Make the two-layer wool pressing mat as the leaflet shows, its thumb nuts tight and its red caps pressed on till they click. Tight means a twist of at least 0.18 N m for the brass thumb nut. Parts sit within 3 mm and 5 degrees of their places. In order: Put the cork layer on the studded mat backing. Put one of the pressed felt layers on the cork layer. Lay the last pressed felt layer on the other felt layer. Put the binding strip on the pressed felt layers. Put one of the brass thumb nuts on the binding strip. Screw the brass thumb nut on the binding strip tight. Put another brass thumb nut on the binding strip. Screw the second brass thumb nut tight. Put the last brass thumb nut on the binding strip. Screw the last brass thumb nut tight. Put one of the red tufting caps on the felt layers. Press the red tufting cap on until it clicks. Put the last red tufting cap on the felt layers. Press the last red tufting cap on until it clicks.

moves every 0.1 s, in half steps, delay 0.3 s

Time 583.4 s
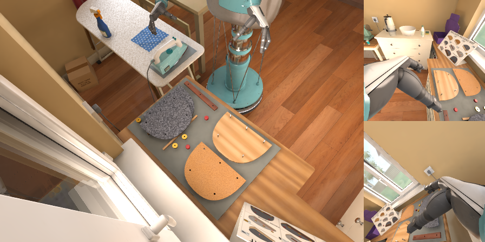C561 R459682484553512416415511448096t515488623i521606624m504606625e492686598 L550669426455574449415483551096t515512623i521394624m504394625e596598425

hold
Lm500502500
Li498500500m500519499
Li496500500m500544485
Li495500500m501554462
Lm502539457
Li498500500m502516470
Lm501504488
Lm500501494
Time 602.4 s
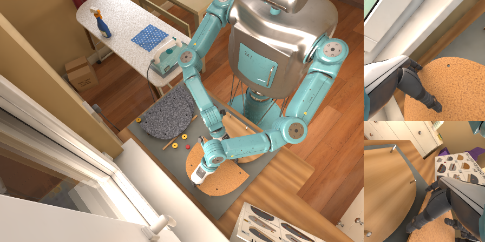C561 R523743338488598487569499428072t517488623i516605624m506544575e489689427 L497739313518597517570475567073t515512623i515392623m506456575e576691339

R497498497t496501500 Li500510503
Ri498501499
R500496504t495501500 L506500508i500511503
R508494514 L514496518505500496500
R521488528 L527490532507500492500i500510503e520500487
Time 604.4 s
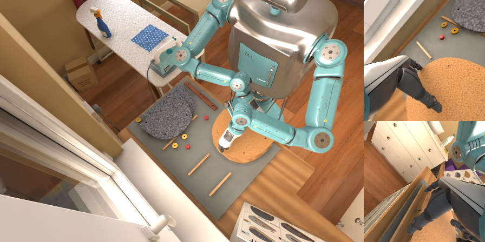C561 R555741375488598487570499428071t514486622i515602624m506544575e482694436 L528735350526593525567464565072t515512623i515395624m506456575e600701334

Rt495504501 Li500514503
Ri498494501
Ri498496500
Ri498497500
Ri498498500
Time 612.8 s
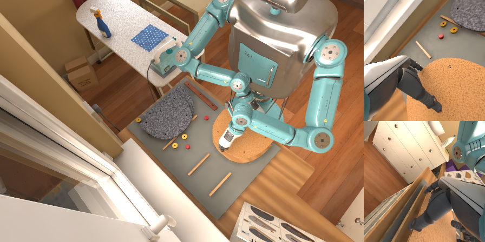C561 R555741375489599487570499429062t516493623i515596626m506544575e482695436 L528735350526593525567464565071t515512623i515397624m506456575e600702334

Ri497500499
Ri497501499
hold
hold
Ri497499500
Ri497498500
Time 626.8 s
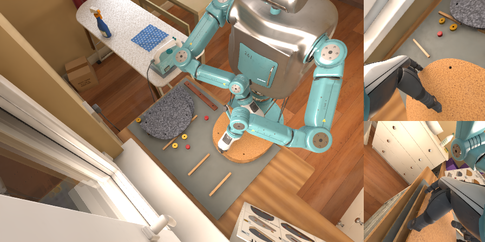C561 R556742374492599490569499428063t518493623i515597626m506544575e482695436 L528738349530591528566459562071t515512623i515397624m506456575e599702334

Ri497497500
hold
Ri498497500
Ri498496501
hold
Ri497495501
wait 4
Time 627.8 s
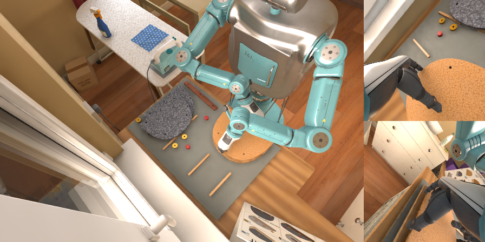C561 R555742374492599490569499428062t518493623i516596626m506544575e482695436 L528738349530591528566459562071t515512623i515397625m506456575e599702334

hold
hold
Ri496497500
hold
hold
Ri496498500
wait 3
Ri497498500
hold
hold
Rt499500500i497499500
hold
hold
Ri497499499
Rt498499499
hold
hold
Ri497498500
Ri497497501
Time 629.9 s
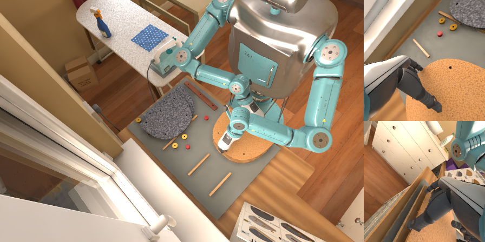C561 R556742374492599490569499428063t518493623i515598625m506544575e482695436 L528738349530591528566459562071t515512623i515397625m506456575e599702334

Ri497496501
Ri497495501
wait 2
Ri497497500
hold
R491502495500504504500 L505504502502500499500i499513502
R491504495500502504500 L505504502501500502500
R491504495500502504500
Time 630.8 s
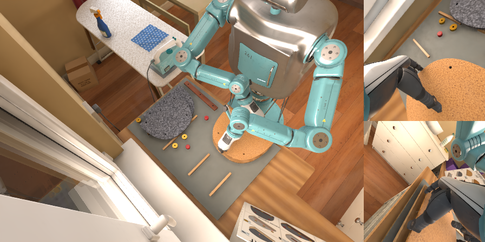C561 R556742374492599490569499428063t518492622i516597626m506544575e482695436 L528738349530591528567459562071t515512623i516397625m506456575e599702334

R489504494t498500500 L503504503
R489504494 L501506502502500499500
R490506493499504503500 L503508501
R493504494 L507508501
R496502495 Li500513503
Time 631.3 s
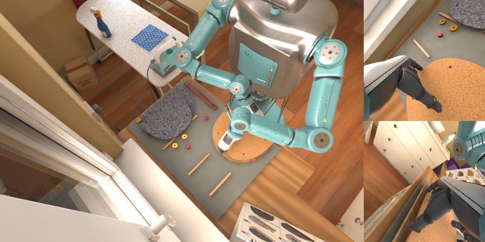C561 R555743374490599491570500428063t518492622i516597626m506544575e483695436 L527738349528592528567461563071t515512623i515397624m506456575e600702334

R495502498 L507504506
R493504499 L505504506
L505506506
R490502498t497500500 L502506505
R489502496 L502504504
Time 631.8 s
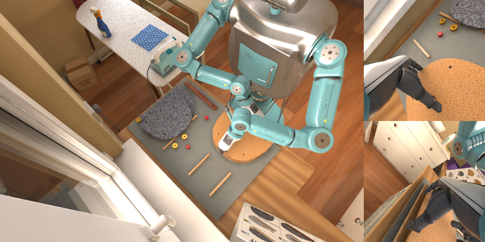C561 R555744374490599491569501428063t518492622i516597626m506544575e483695436 L528739349527592528568461562070t515512623i515397624m506456575e601703335

L501504502
R492502493 L503506503
R493504494 L505506502
R493502494
Ri496497500
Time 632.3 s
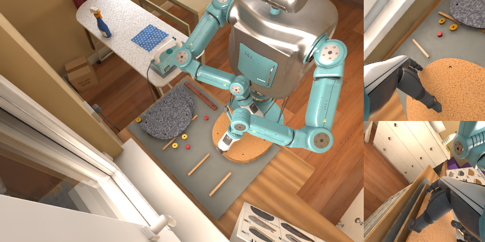C561 R555745374490599491569501428063t517492622i516597626m506544575e483696436 L527740349527592528567461562070t515512623i515397624m506456575e600703335

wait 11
Li500513503
hold
hold
Rt498500500i497497500
hold
hold
Ri497496500
hold
hold
Ri497496501
hold
hold
hold
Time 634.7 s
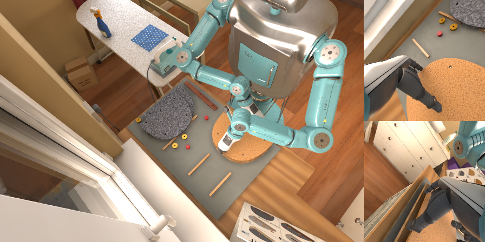C561 R555745374490599491569501428063t517492622i515596626m506544575e483696436 L527740349527592528568461562071t515512623i516397624m506456575e601703335

hold
Ri497497500
Ri497498500
Ri497499500
hold
Ri497499499
hold
Ri497500499
hold
Ri497499500
Rt498500500i497498500
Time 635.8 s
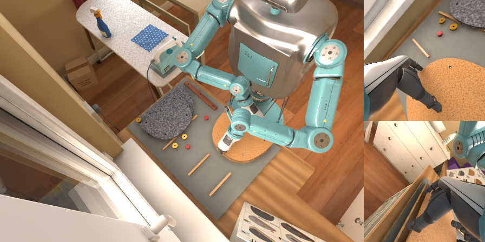C561 R555745374490599491569501428063t517492622i515597626m506544575e483696436 L527740349527592528567461562071t515512623i516397624m506456575e601703335

Ri498497501 Li499513503
Ri498496501
hold
hold
Ri497497500
hold
Ri497498500
hold
hold
Ri496498500
Li500513503
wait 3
Li500513503
hold
Ri496498500
hold
Ri497499500
hold
hold
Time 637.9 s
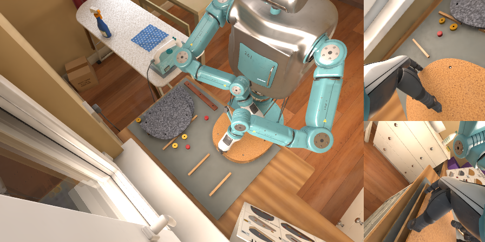C561 R555745374490599491569501428063t518493623i515598626m506544575e483696436 L527740349527592528567461562071t515512623i515397625m506456575e601703335

Ri497499499
R491502495
R493506494i497500499 L503508503
R494510496 L503514503
R494516496i497498500 L503522503
R492522497 L503524503
R494524496i497497501 L503526503e504504500
R495522498i497496501 L503524503i500512502
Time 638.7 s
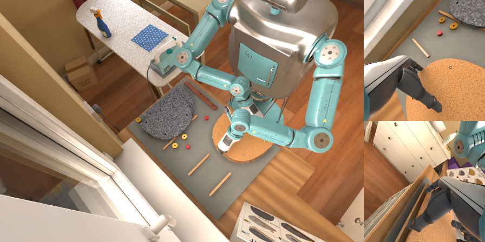C561 R555746374489599491569501428063t518493623i515599625m506544575e483697436 L527741349527592528567461562070t515512623i515397625m506456575e601704335

R497514499 L500518500
R499508503i497496500 L498512496
R504502505 L495506494i500510502
R508492507t499498500 L491496491
R509476509t499496501i499499500 L492478493
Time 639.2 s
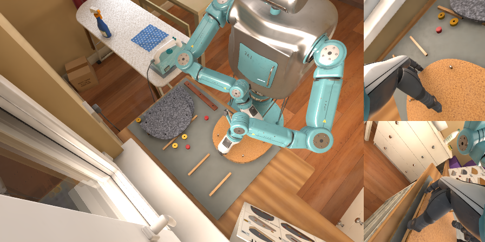C561 R555752374489599491569501428063t517493623i515597626m506544575e484700437 L527747348528592528567461562069t515512623i516400625m506456575e601705335

R508460507t500496501i501503500 L493460494
R504448505t500498500i502509499 L494446496i500501500
R503442503i502510498e493464485 L496442495i500489498
R501448502 L497448497i500486497
R501460502t500499500i501503499 L497460499i500488497
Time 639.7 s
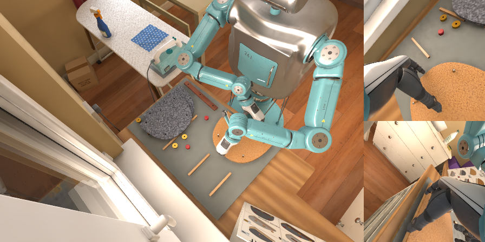C561 R557747376489599490568501427066t515488623i513595626m506544575e484699437 L525743347528592529567460562064t515512623i516409627m506456575e599703335

R501478502 L498480501
L500494500
hold
hold
hold
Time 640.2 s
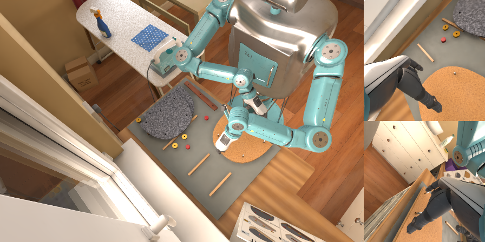C561 R557736377489599490568501427072t515487623i515605624m506544575e483692434 L525732346528592529567460562072t515512623i515395624m506456575e596698333

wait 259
R486498502501500502500 L496500502500498500500
R466494507503502503500 L493500503499498503500
R438488513506504504500 L486502508
R416484518506506504500 L483502510498498505500
R400484521508506503500 L477502512496496506500
R393486522510506502500 L474500516496496506500
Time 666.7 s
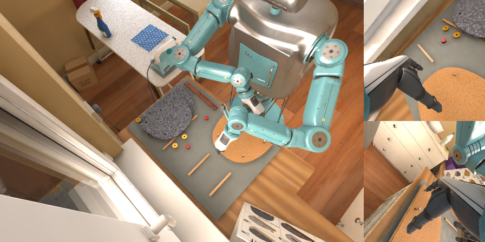C561 R553735378487599492568503426072t515488623i515605624m506544575e481691436 L524732347527592529567461563072t515512623i515394624m506456575e596698333

R391492521510504502500 L472498517497496508500
R389496521511504500500 L471498518497496508500
R390498523510502498500 L469500518497496508500
R388500524508500494500 L465498520498498510500
R390500523506500493500 L462498522496498511500
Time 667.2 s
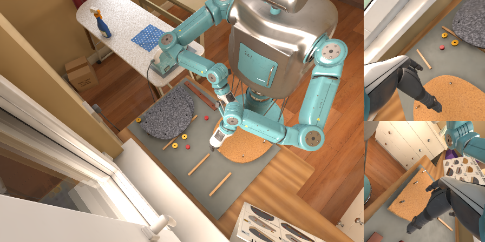C561 R526732384485599500564509424072t515488623i515605624m506544575e467685451 L517732350521594527567466566072t515512623i515394624m506456575e592700335

R388502524505498491500e479488566 L460500523494496511500
R388500524501498488500e486490561 L456500524495496513500
R387500522499496487500 L451500528495496513500
R388502524497496488500 L447500533494496516500
R389504526492496488500 L442502533495496518500e466502522
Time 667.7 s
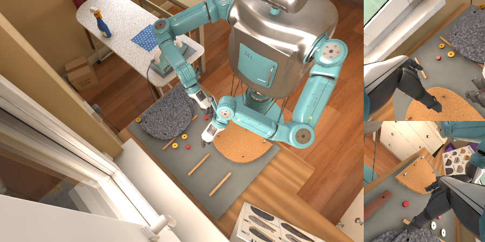C561 R496732391492600506565509425072t515488623i515605624m506544575e460681470 L507732356512596524568475569072t515512623i515394624m506456575e585701339

R389506526488496488500 L437506535493498519500
R391508525486496489500 L432512539494498520500
R401512525484496490500 L431528542495498522500
R413514521483496492500 L436542538494498520500
R435522516487498495500 L450554529494500516500
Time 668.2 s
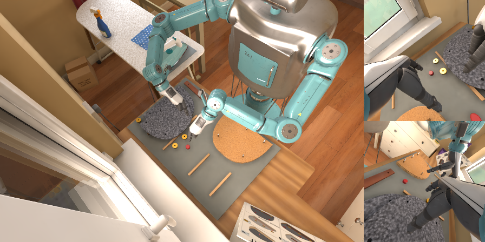C561 R468732397504600498568496427072t515488623i515605624m506544575e458683482 L491732364497598519568489572072t515512623i515394624m506456575e576702345

R458528510492498497500 L464556523495500513500
R480526505 L481544511
R492520501 L495528502500500504500
L500514500
hold
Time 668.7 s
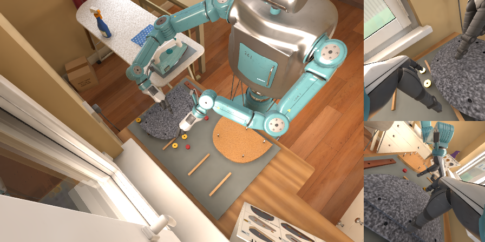C561 R450738401511599487569483430072t515488623i515605624m506544575e460687483 L477744372483597515569501573072t515512623i515394624m506456575e570707355

hold
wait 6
R500502500
hold
hold
hold
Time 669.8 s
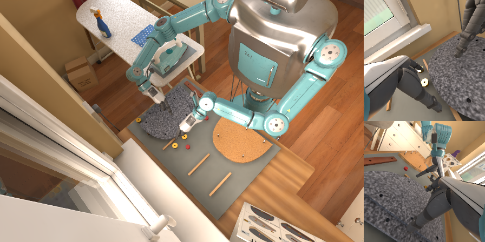C561 R450739401510599487569484430072t515488623i515605624m506544575e460688482 L476747372481597515568502573072t515512623i515394624m506456575e571709356

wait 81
R500506500 L500504500e498496496
R500512500498500501500 L500512500
R502522499e500502500 L500520500
R502526499 L500526500
R501526497 L500524500
R504522498 L498520501500502500500
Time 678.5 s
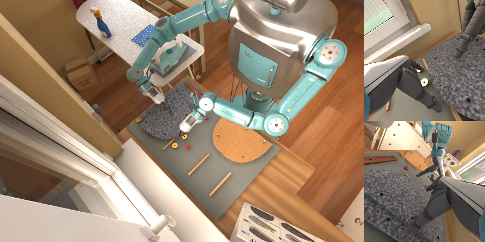C561 R450741401510599487569484430072t515488623i515605624m506544575e460689482 L476748372481597515569502573072t515512623i515394624m506456575e571709356

R505514496 L499512503
R507506492 L497506503
R510504489 L495502504
R510502489 L495502504
R510502489 L495500504
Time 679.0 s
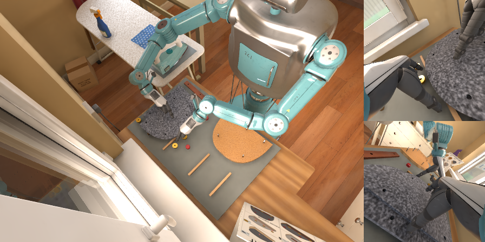C561 R450746400510599487569483430072t515487623i515605624m506544575e461691481 L476753372482597515569502572072t515512623i515394624m506456575e571711357

R509500491 L495500504
R507500492t500503501 L497498503
R506496495497500499500t500505502 L497496503
R505490496497500497500t500507502 L499490503t502500500
R502484499496500495500t500508503 L499484503500500500500
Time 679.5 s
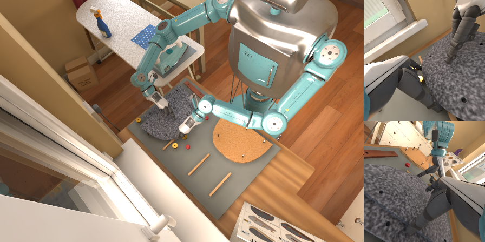C561 R453747398510599487569484430076t515484622i515605624m506544575e461691480 L475754374482597515569502572072t514512623i515394624m506456575e570711359

R500476500492500493500t500509503 L497476503499500498500
R498468501491500489500t500510503 L497468503498500496500t504500500
R497462503488500483500t500510503 L495460504496500495500i502501500
R497462503486500482500t500511503 L496456506496500495500t505500500
R498470501487500486500 L496462506498500495500
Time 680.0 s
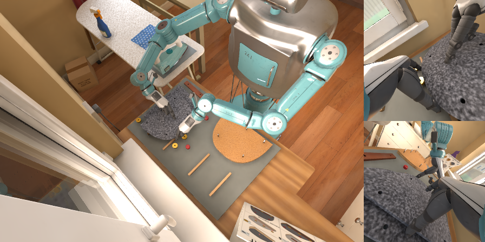C561 R453744398512598484569480430076t515484622i515605624m506544575e461691481 L475751373482597514569502573072t513512623i514394623m506456575e570710358

R500478500491500489500t500511503 L498472505t506500500i502499500e486480498
R501486497 L497486503499502498500
Rt500512504 Lt506500500
L498498505t507500500i502500500
Rt501512504 Li502501500
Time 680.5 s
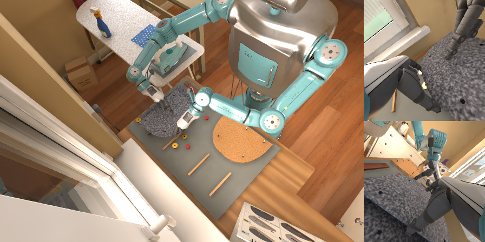C561 R452736398523594475565465432074t515485622i515605624m506544575e461691483 L475742373487598511569501573072t513512622i515395623m506456575e566705358

Rt501513504 Lt505499500i502503501
Lt505498500i502504502
Rt501514504 Lt505497500i503506502
Lt503496501i502507502
Lt508496501i503508502
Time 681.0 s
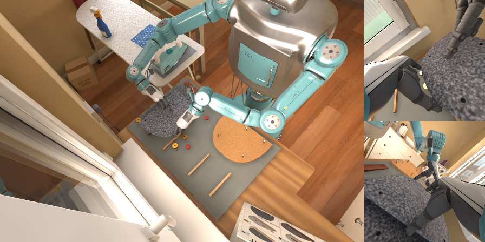C561 R452735398524594474565465433074t515486622i515605624m506544575e461691483 L475742373487599511569501572072t515512622i515395623m506456575e566705357

Lt508496501i503508502
Lt507496501i503509503
Lt503495501i502510503
Rt500514504
Lt502494502i503510502
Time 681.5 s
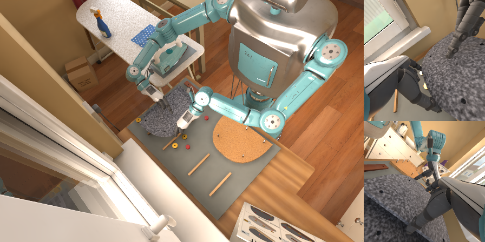C561 R452735398524594474565465432073t515487623i515605624m506544575e461691483 L475742373487599511569501573071t515513621i515398624m506456575e566705357

Lt504494502i503510502
hold
Lt505495502i503509502
Rt499514503
Rt498514503 Lt501494502
Lt505494502
Lt504494501
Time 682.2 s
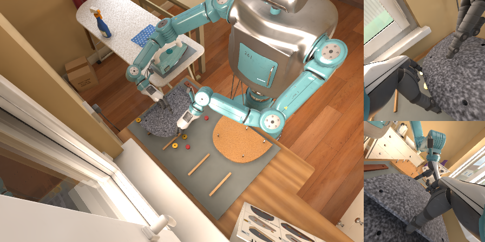C561 R452735399524594474565465432072t516487623i515605624m506544575e461691483 L475742373487599511568501573070t514514621i515401625m506456575e566705357

Lt505495501
hold
Lt501495501i504509502
Lt505495502
Rt498514504 Lt504495502
Lt505495502
Lt502495501
Lt504495501i503508502
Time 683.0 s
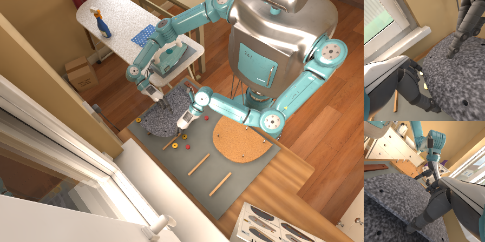C561 R452735399524594474565465432072t515488623i515605624m506544575e461691483 L475742373487599511568501573069t514513621i515402625m506456575e566705357

Rt499515504
Lt505496501
Lt504496501
Lt505496501
Lt504496501
Rt499516504 Lt500496501
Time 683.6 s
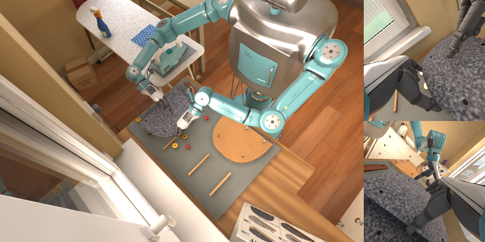C561 R452735399524594474565465432072t515488623i515605624m506544575e461691483 L475742373487599511568501573068t514512622i515401626m506456575e566705357

Lt504496501
Lt503496501
Lt506497501
Rt499515503 Lt505497501
hold
Lt503497501
Lt505497501
Rt500515504
hold
Rt500515504 Lt506497500
R506498495 Lt505497501
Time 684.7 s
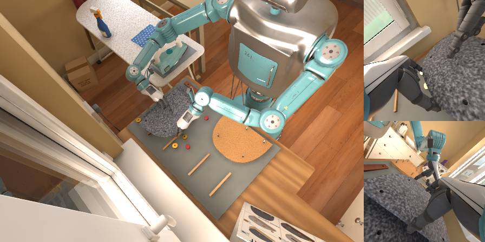C561 R452735399524594474565465432072t515488623i515605624m506544575e461691483 L476742373487599511568501573067t514511622i515401626m506456575e566705357

Lt505496501
Lt505496501
Lt506497501
Rt500516504 Lt505497500
hold
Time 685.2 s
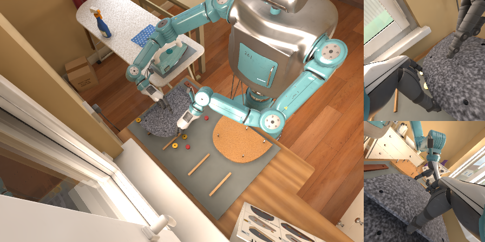C561 R452735399524594474565465432072t515487623i515605624m506544575e461691483 L476742373487599511568501573067t514511622i516401626m506456575e566705357

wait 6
Rt499516503
hold
hold
Rt500515503
hold
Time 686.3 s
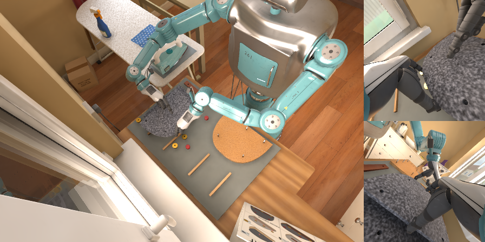C561 R452735399524594474565465432072t515488623i515605624m506544575e461691483 L476742373487599511568501573067t514510622i516401626m506456575e566705357

hold
hold
Li503508502
Rt500515504
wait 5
Li503508502
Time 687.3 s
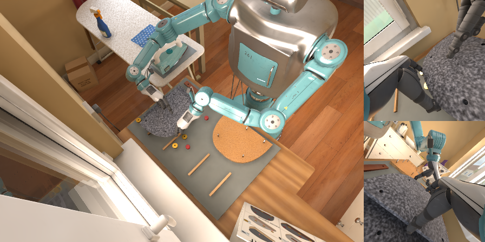C561 R452735399524594474565465432072t515488623i515605624m506544575e461691483 L476742373487599511569501573067t514510622i516400626m506456575e566705357

hold
Rt500516504
Li503507502
hold
Rt499516503
Rt499515503 Li503507501
hold
Li503506501
hold
Li503507502
Li503508502
hold
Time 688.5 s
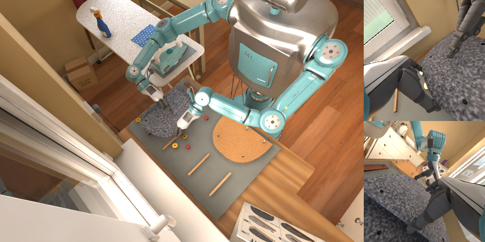C561 R452735399524594474565465432072t515488623i515605624m506544575e461691483 L476742373487599511569501573067t514510622i516400625m506456575e566705357

Rt500515504 Li503509502
hold
Li503509502
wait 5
Li502509502
hold
hold
hold
Li503509502
hold
hold
Rt500515503
hold
hold
hold
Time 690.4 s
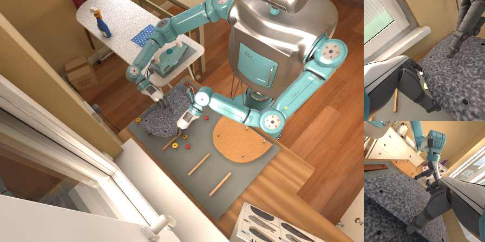C561 R452735399524594474565465432072t515487623i515605624m506544575e461691483 L476742373487599511569501573066t514510622i515401625m506456575e566705357

hold
hold
Rt500515504
hold
hold
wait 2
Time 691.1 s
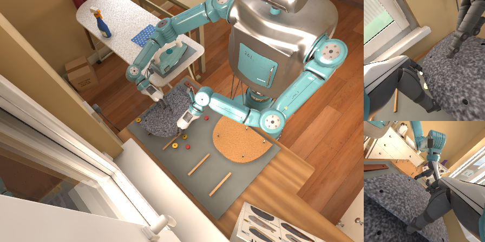C561 R452735399524594474565465432072t515487623i515605624m506544575e461691483 L476742373487599511569501573066t514510622i515401625m506456575e566705357

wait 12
Li504509502
hold
hold
Li503509502
hold
hold
hold
hold
Rt499516503 Li502509502
hold
hold
hold
hold
Rt500515504
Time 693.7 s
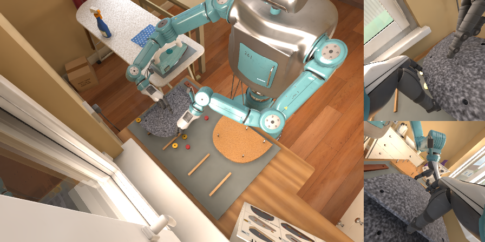C561 R452735399524594474565465432072t515488623i515605624m506544575e461691483 L476742373487599511568501573066t514510622i515401626m506456575e566705357

hold
hold
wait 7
R521496493498500496500 L503496501503508501500
R542492490 L513494490503516501500
R566490486499500494500 L525490478501528502500
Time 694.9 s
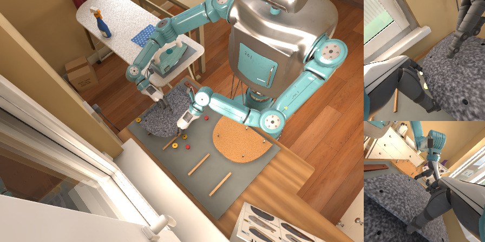C561 R452735399524594474565465432072t515487623i515605624m506544575e461691483 L476742373487599511569501573066t514510622i515401626m506456575e566705357

R585488484498500490500e501502526 L534488469500536500500
R595488482497502488500 L537490466502540499500
R597490481498502490500t498516504 L537492466503540501500
R600492479496502491500 L538494468503542501500
R600494479493502490500t496516504 L539496469503542501500
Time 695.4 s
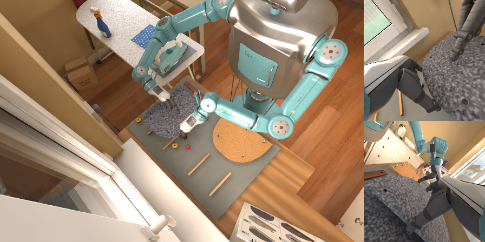C561 R463734397527593475563463432073t516487623i515605624m506544575e461691487 L481740367490599512580501560066t514510622i515401626m506456575e574704349

R599494477493502490500 L536498473503542501500e547480463
R599494475491502491500t494516503 L534498474501542502500
R599494471488502492500e505514487 L535498475500540500500
R599494471487502495500t492514502 L537498479502540499500
R598492469488500497500 L537498481502542499500i503508502
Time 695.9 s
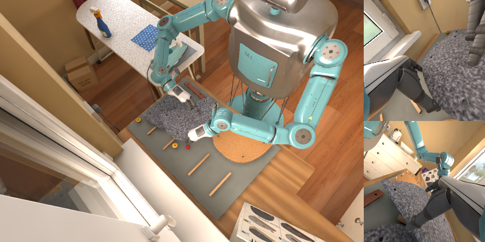C561 R488733393533590473558458430072t519488623i515605624m506544575e462694491 L492740356495599516596501529066t514510622i515402626m506456575e588701338

R598492469486500498500t490513502 L536500482503542501500
R596494465484502498500t489512502 L536500484503540501500
R598494465483502501500t488511501 L538500487502540499500
R597494463484500503500t487510501 L539500489502540499500
R595492464483500506500t486509501 L538500492502540499500
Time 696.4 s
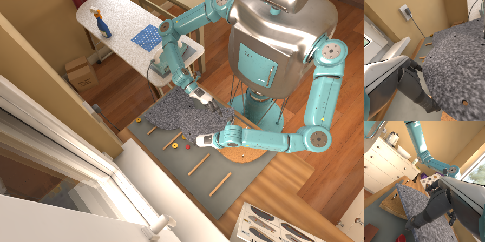C561 R514732386536587465555450433069t520491624i515605624m506544575e463697486 L501739348500599516600501493066t513510622i515402626m506456575e597697332

R596492461482500508500t486507500 L539500494502540499500
R598494458483500510500t485506500 L541500495501540497500i503508502
R596496455484502514500t485505499 L543502494501542497500
R591498453485504515500t485504499 L542502496502540499500i503507502
R574502456487504515500 L536504501502536499500i503507501
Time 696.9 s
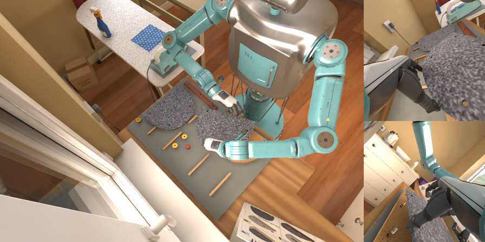C561 R539731378533583455555444438067t519492624i515605624m506544575e469706473 L511739343506599515591501460066t513510622i516402626m506456575e600696331

R553506463490504511500t486502498 L526508504501532497500i503506501
R526508475493504508500 L512510508501522497500i502506501
R504510485496504506500 L502512510501512497500
Rt487502499
Rt487503499
